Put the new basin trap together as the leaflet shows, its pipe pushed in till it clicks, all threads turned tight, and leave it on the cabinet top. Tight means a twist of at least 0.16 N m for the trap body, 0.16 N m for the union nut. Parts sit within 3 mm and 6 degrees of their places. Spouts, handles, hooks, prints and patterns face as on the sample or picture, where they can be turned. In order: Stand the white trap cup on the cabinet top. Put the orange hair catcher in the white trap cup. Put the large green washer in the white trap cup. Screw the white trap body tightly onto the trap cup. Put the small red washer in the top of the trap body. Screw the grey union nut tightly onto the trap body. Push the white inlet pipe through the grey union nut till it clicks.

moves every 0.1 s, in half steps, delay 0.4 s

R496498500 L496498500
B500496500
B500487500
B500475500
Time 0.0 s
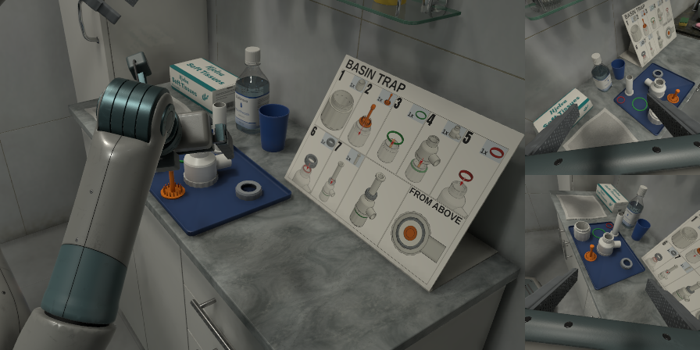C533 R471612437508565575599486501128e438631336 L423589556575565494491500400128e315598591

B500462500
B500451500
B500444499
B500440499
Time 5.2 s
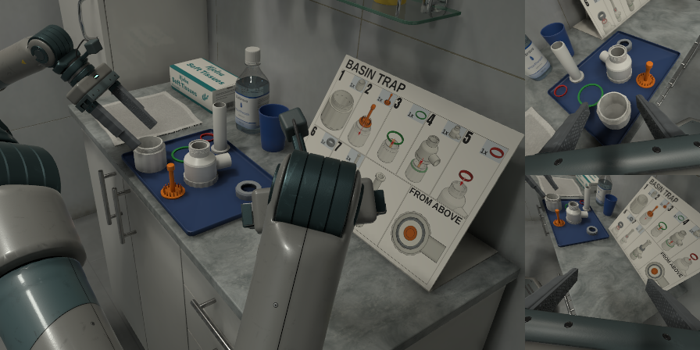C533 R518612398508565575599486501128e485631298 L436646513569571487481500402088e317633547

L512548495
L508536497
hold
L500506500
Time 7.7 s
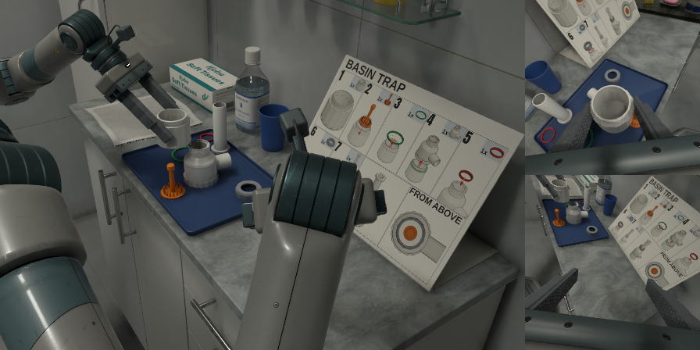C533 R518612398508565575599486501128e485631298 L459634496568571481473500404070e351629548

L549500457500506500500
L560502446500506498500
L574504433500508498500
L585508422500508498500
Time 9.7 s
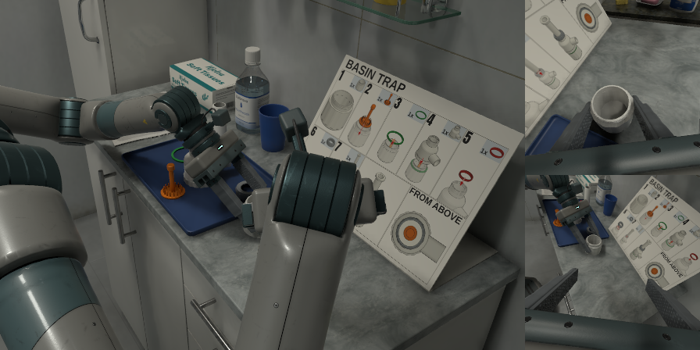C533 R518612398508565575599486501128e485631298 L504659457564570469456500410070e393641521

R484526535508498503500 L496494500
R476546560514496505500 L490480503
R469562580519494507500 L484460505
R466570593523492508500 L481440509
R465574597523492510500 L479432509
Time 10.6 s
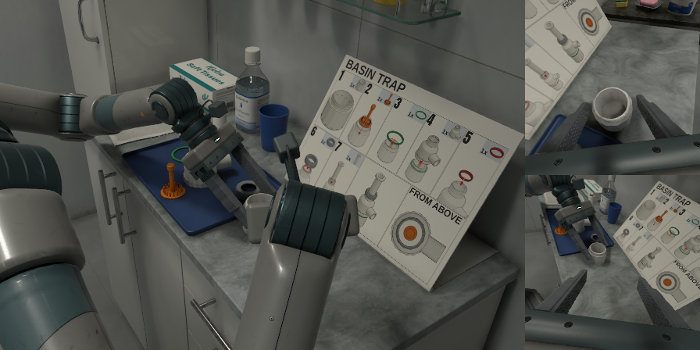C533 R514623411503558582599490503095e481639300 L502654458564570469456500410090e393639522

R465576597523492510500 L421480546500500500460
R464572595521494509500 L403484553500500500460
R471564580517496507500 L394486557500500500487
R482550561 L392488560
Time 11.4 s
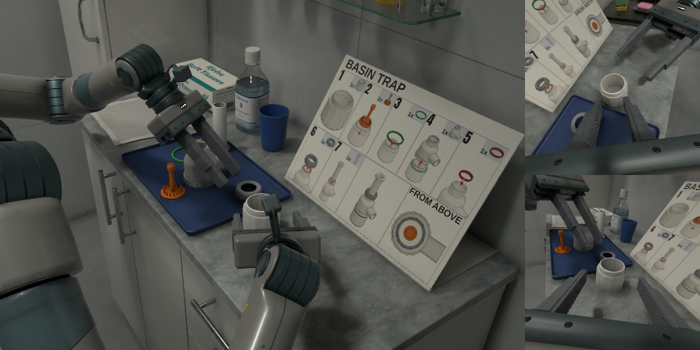C533 R503649444490534593599500510095e472663315 L484642468564570469457500410040e381634534

L409494548
R498500500 L432496537
L459498521
hold
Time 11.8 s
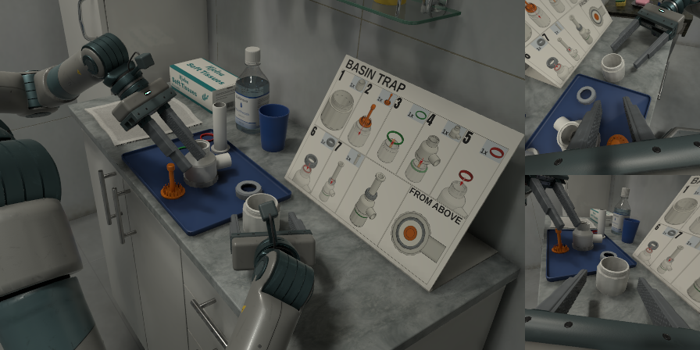C533 R502653449490532594599500511095e471666318 L465641478564570469457500410040e362634543

hold
hold
L498498500
hold
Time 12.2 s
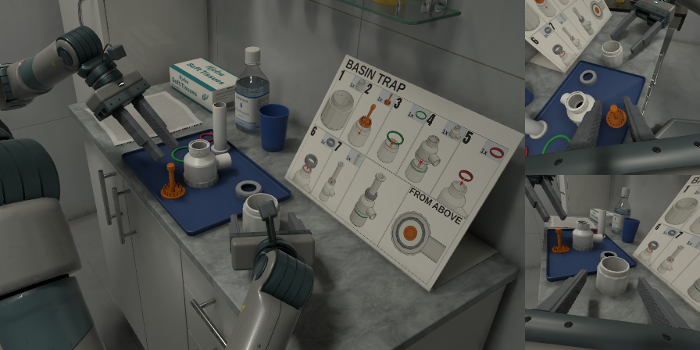C533 R502653449490533594599500511095e471666318 L452640486564570469457500410040e347632547

R496496498
R496494498
hold
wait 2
R497508518 L504512496
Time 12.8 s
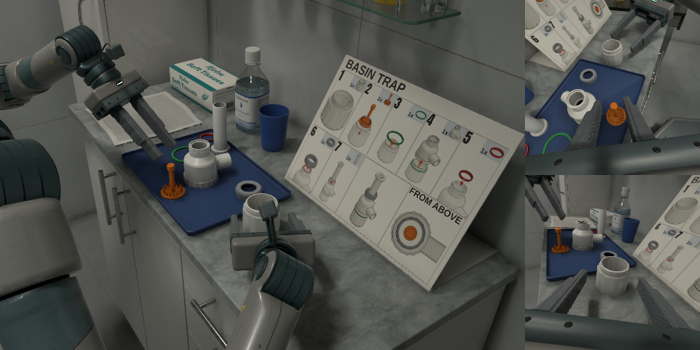C533 R502653449490533594599500510095e471666318 L452640486564571469456500410040e346632548

R495518538 L508528493
R494528555 L511540491
R494530559 L514540493
R493524549 L512532493
R494516536 L508524495
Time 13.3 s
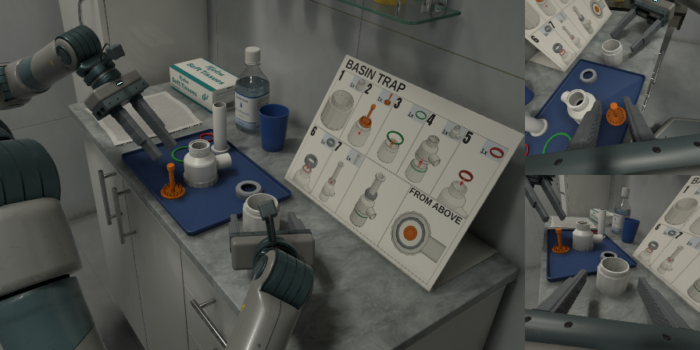C533 R502653449490533594599500510095e471666318 L452641486564571469456500410040e346633547

hold
R497502508
hold
hold
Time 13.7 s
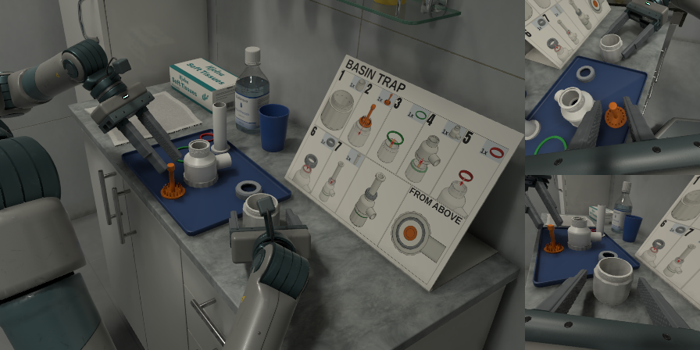C533 R501658459490533594599500511095e473670326 L455648485564570469456500410040e347637545

hold
R498498498500500500460 L498498498500500500460
R498498498500500500460
R498498498500500500460
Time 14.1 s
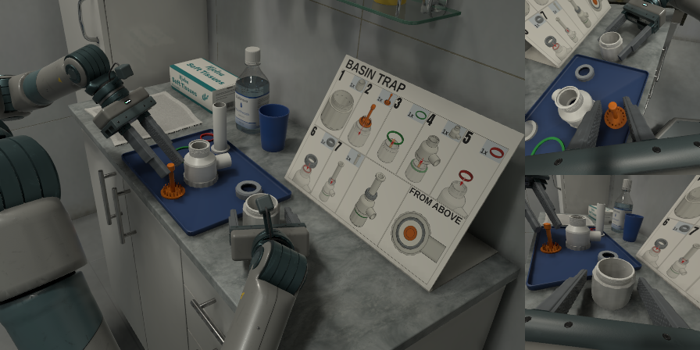C533 R501659461490533594599500511095e473671328 L455649484564571469456500410040e347638544

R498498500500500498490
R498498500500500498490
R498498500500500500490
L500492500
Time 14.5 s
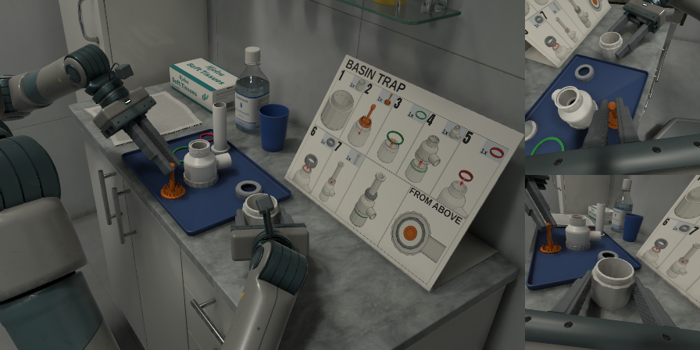C533 R501659461490533594599500511071e473671328 L455649484564571469456500410014e347638544

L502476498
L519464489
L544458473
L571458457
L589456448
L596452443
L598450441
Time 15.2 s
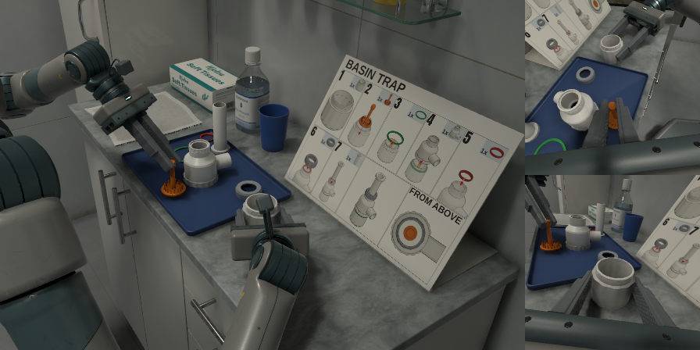C533 R501659461490533594599500511071e473671328 L456646484564571469456500410014e349637545

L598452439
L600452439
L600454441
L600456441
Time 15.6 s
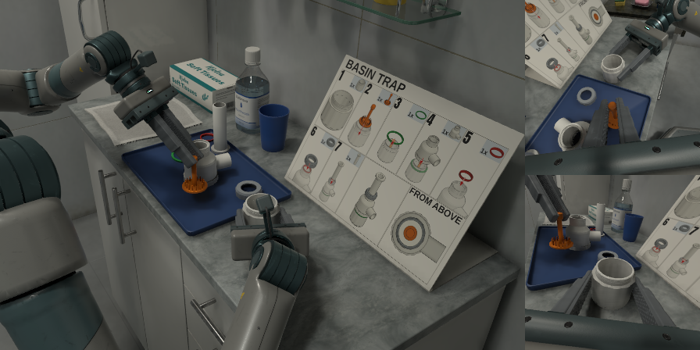C533 R501659461490533594599500511071e473671328 L471639476563571469456500410014e369632541

L587470448
L567488459
L540512475
L517530489
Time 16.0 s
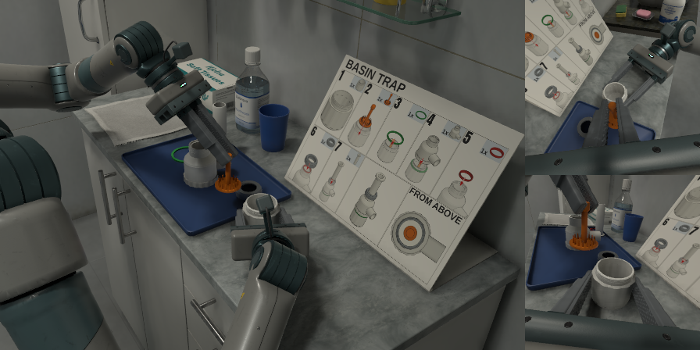C533 R501659461490533594599500510071e473671328 L489631466563571469456500410014e389625533

L504534496
L498524500
hold
hold
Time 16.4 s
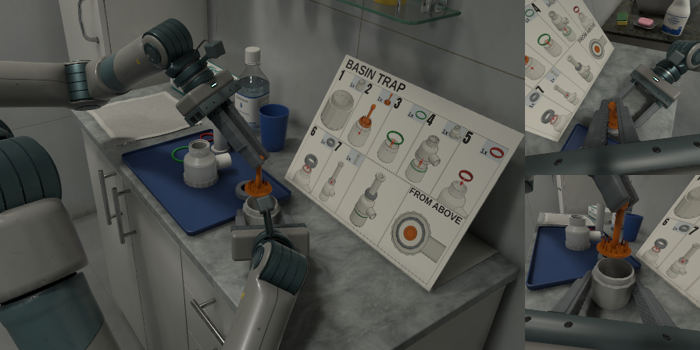C533 R501659461490533594599500511071e473671328 L502629458563571469456500410014e401621526

hold
L496498500
L496502500
L496512500
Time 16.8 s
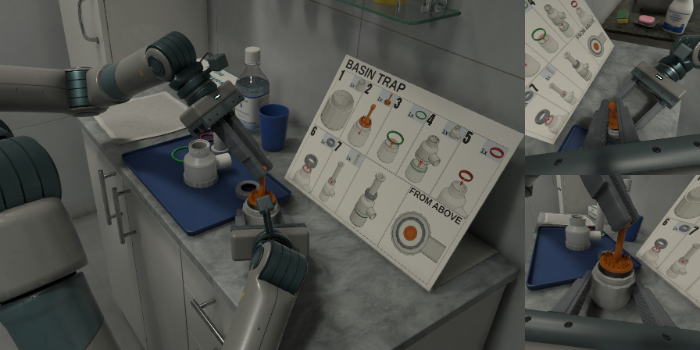C533 R501659461490533594599500511071e473671328 L503634457564571469456500410014e400625525

L496524500
L498542500
L498556500
L498560500
L496554500
L496540500
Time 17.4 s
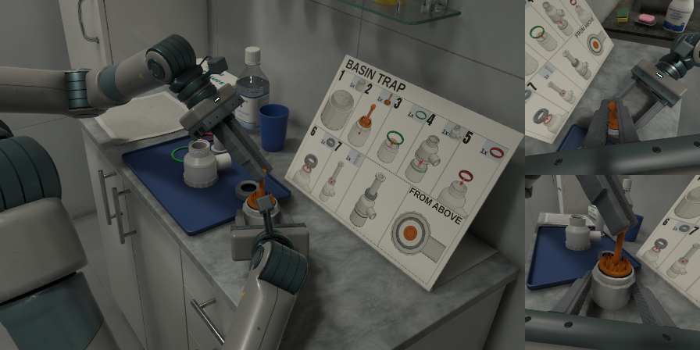C533 R501659461490533594599500511071e473671328 L503636458564571469456500410014e400626525

L496526498
L498514498
hold
hold
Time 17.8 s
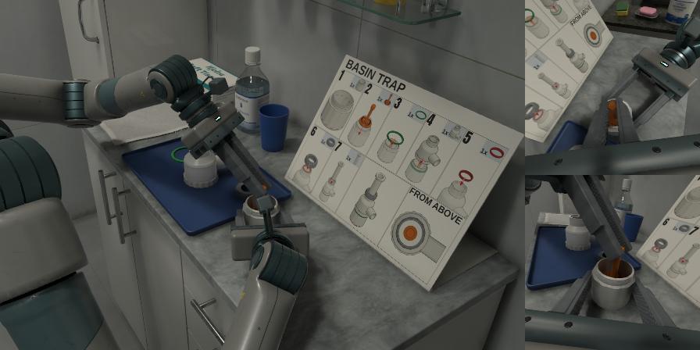C533 R501659461490533594599500511071e473671328 L503645458564571469456500410014e397632524

L498500500500500500512
hold
L498498500
hold
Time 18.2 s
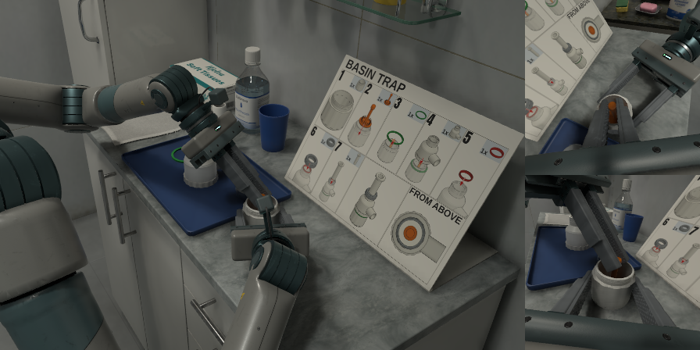C533 R501659461490533594599500511071e473671328 L503649457564570469456500410014e396635523

L496492500
L488478503
L481464511500498500500
L466458532500494500500
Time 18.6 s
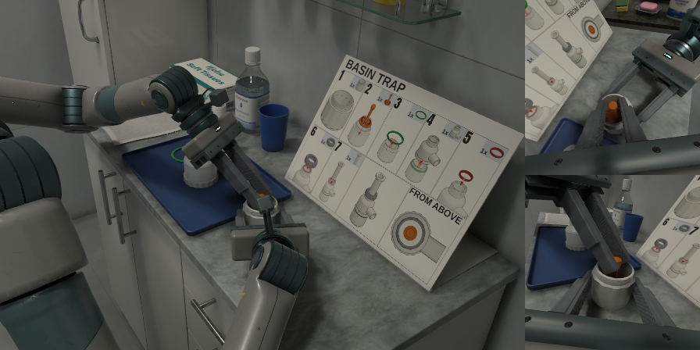C533 R501659461490533594599500511071e473671328 L503649458564571469456500410026e396635523

L454462555500490500540
L439470578500486500540
L432474593500482500540
L427478601500480500534
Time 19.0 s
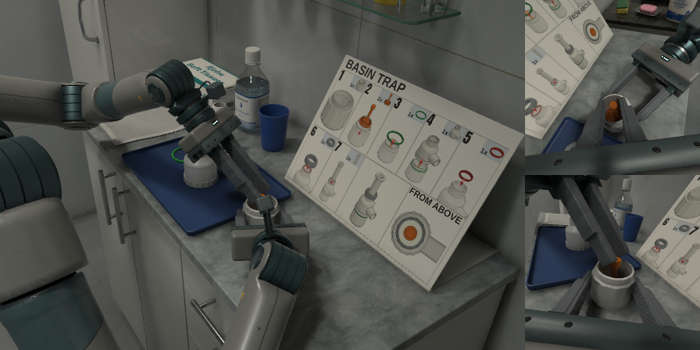C533 R501659461490533594599500511071e473671328 L501646459564571469457500410026e395633524

L425478605500478500500
L425478605500478500500
L425478605500478500500
L425482605500480500500
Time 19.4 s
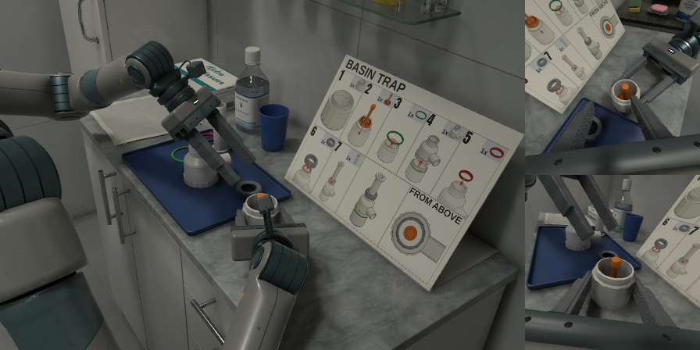C533 R501659461490533594599500511071e473671328 L491641472566570475465500406083e387631532

L423486606500480500500
L423490608500478500500
L423498606500476502500
L425512605500476502500
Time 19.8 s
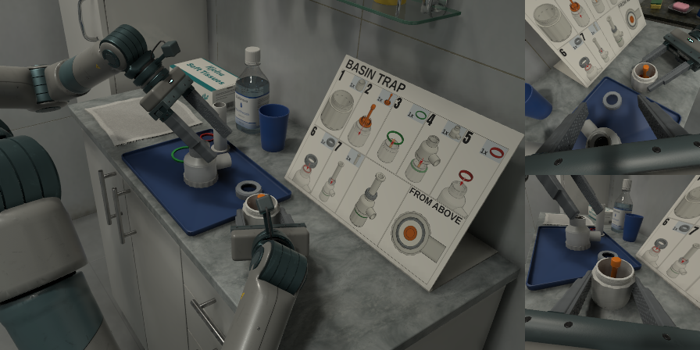C533 R501659461490533594599500511071e473671328 L478637491569570484478500402094e371630541

L429528601500476500500
L440554584500478500500
L452574565500480500500
L471580538500484500500e441536486
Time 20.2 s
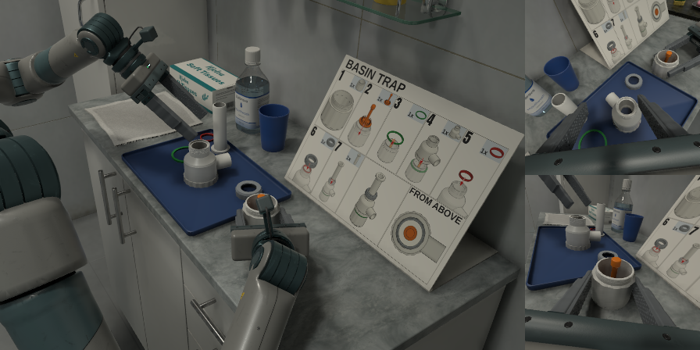C533 R501659461490533594599500511071e473671328 L465636509571570493491500400094e354629547

L485570519e465534484
L494542506502494500500e485522489
L498520500
L498504500
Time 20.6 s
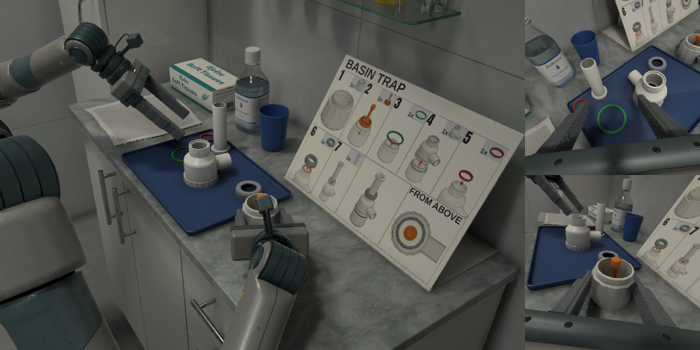C533 R501659461490533594599500511071e473671328 L456646523571571502504499400094e337633548

hold
hold
L504512500
L510528499
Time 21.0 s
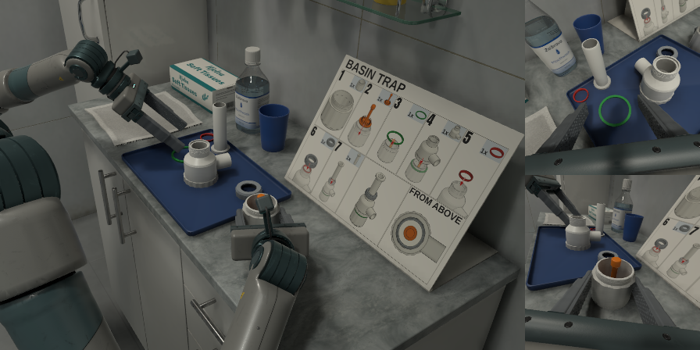C533 R501659461490533594599500511071e473671328 L455653525571570505507500400094e332638546

L514538499
L514538499
L512530499
L508524499
L504514500
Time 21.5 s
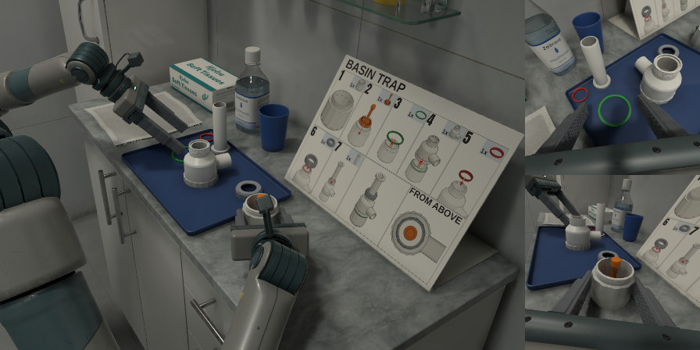C533 R501659461490533594599500510071e473671328 L455655525571571505507500400094e333639545

hold
hold
hold
L498498498500500500460
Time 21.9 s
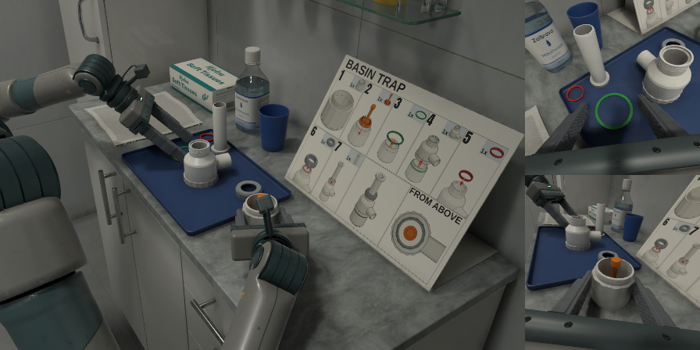C533 R501659461490533594599500511071e473671328 L458661525571571505507500400094e333643543

L498498498500500500460
L498498498500500500460
L498498500500500500490
L498484500500500500490
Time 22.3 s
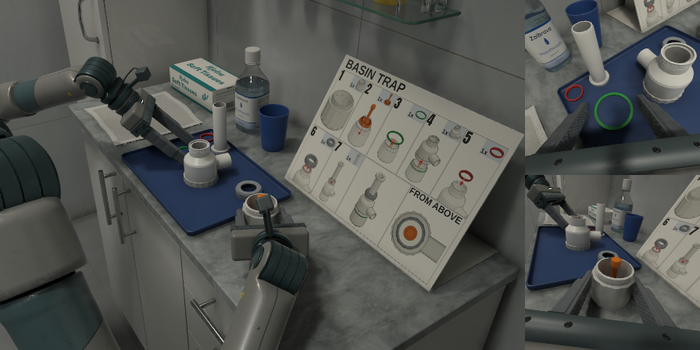C533 R501659461490533594599500511071e473671328 L458662525571571505507500400094e333643543

L498460500500500500490
L498426500
L498394498
L501378492
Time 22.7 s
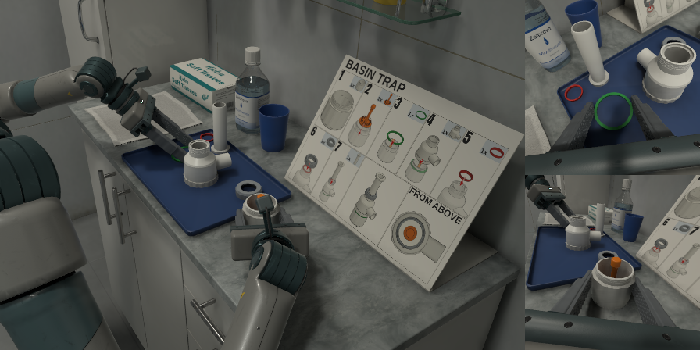C533 R501659461490533594599500511071e473671328 L458662525571571505507500400070e334643543

L509376481e554428530
L523396460
L543420433
L560452408
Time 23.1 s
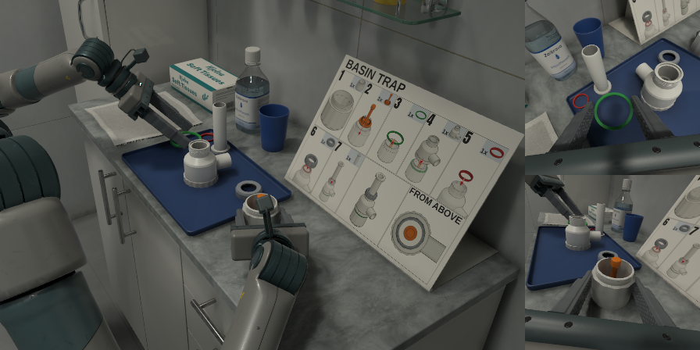C533 R501659461490533594599500510071e473671328 L458649525571570505508500400070e336638546

L569476393
L572496387
L572508387
L572518387
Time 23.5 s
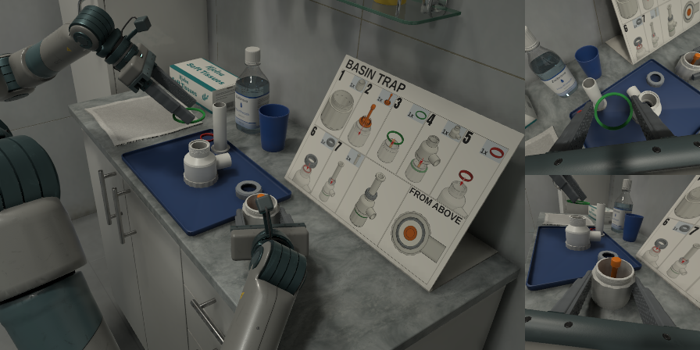C533 R501659461490533594599500510071e473671328 L463633518570571505507500400070e348627549

L573522389
L571524389
L571524389
L571524389
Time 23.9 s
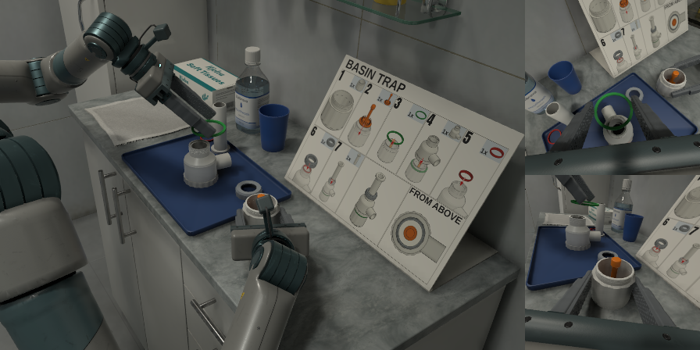C533 R501659461490533594599500511071e473671328 L476632498570571505508500400070e371627543

L571524389
L565524395
L558524408
L542528433
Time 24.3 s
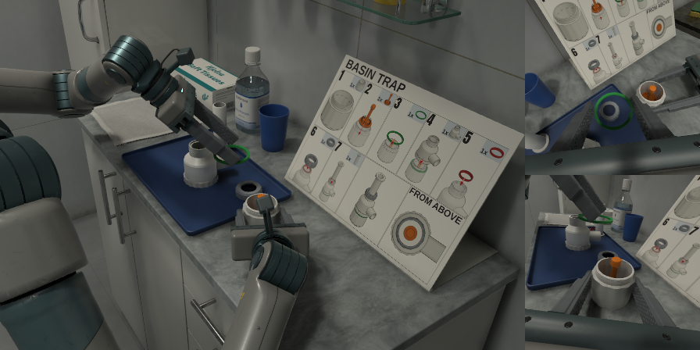C533 R501659461490533594599500511071e473671328 L489637479570571505508500400070e389629531

L523534460
L507534483
hold
hold
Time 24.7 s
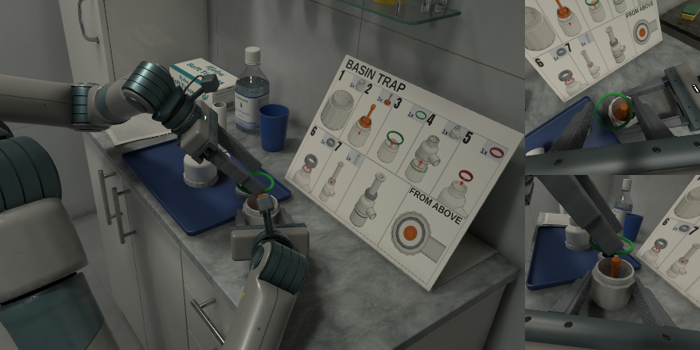C533 R501659461490533594599500511071e473671328 L501641462570571506508500400070e404631518

hold
hold
L496500498
L496502498
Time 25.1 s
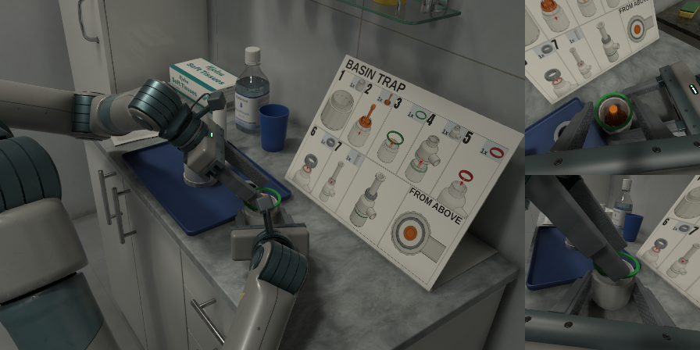C533 R501659461490533594599500510071e473672328 L503646458571571505508500400070e406634514

L496508498
L496514500
L498518500
L498518500
L498512500
hold
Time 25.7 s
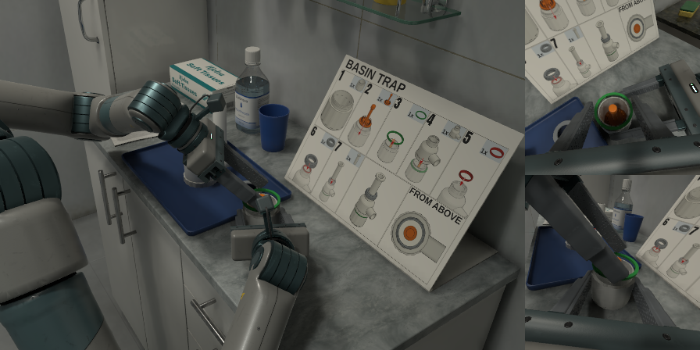C533 R501659461490533594599500511071e473672328 L503647458571571505507500400070e406634513

hold
hold
L498498498500500500514
hold
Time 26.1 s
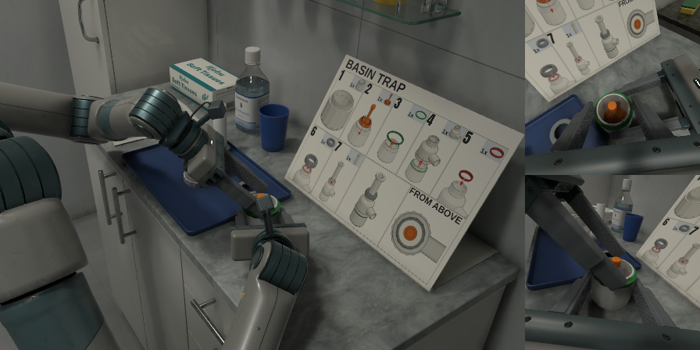C533 R501659461490533594599500511071e473671328 L503651458570571505507500400070e404636513

hold
hold
L496494500
L490476499
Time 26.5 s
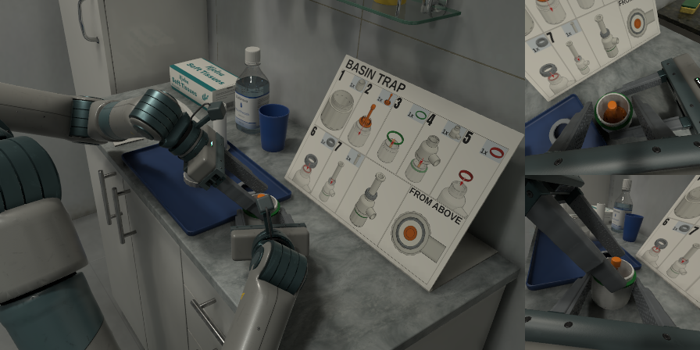C533 R501659461490533594599500511071e473671328 L503651458570571505507500400084e404637513

L484456501498500502500
L478448507497498508500
L473452520497496514486e517452513
L463464539496492524500e510430533
L448476560494488534500e499418548
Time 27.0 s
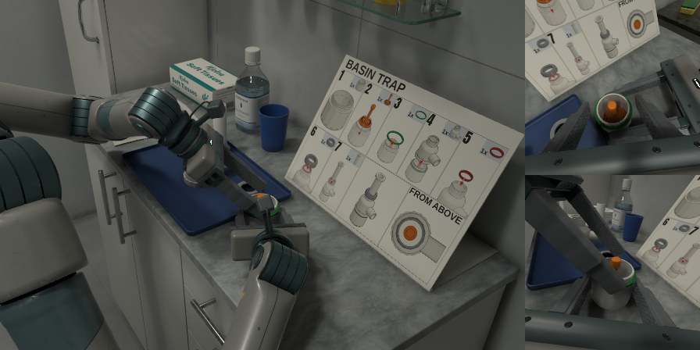C533 R501659461490533594599500511071e473672328 L502649458570571505507500400084e405636513

L437484576491486541500e488408559
L432490583491486543500e476400566
L430492585491488543500e470394566
L430492585491486545500e466390562
